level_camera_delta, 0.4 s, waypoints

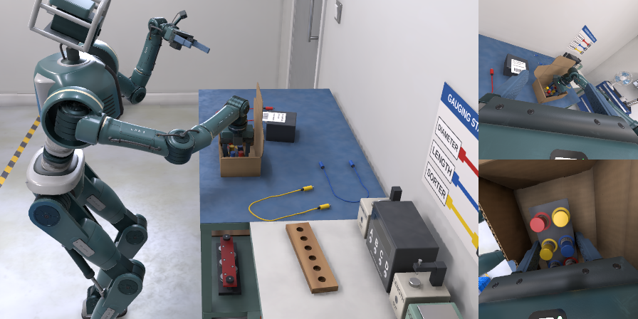R 12 980 1667, -2 99 14, 100 0 8, 66. L -138 678 1940, 78 19 -60, -49 -42 -76, 110. Base. Camera 1003, 1 51 86, 100 -2 0

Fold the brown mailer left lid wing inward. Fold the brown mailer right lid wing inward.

R499418492501500499476 L525510482521518503459 B500500500
